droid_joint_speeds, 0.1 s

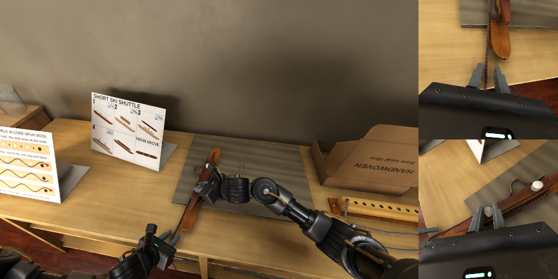R joints 27 21 -48 102 -36 -43 -130, 532 -11 880, 51 57 -64, 74 -67 0, 19. L joints 38 36 -115 120 45 -53 -142, 379 96 819, 62 -41 -67, -56 -83 0, 26. Torso joints 820. Base. Camera 132 -9 1521, 72 -8 -69, -10 -99 0

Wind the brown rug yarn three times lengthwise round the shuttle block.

[0.01, 0.00, 0.00, 0.01, -0.02, -0.01, 0.02, 1.00, -0.01, 0.01, 0.01, 0.07, 0.05, -0.04, -0.08, 0.77, 0.000, 0.000, 0.000, 0.00]
